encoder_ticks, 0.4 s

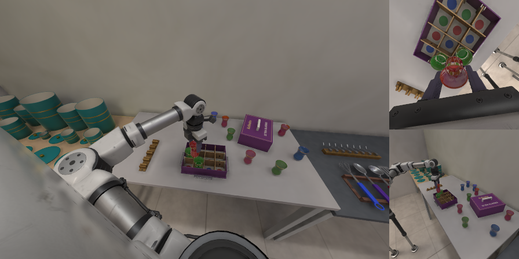R joints -91 95 81 115 82 95 -1, 609 244 167, 1 0 -100, -40 -92 0, 50. Torso joints 632. Base. Camera 244 41 632, 66 37 -65, 49 -87 0
1009,3128,2972,3354,2981,3135,2040,50,632,0,0,2048

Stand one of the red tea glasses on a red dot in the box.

947,3126,2967,3376,2977,3144,2080,44,632,0,0,2048
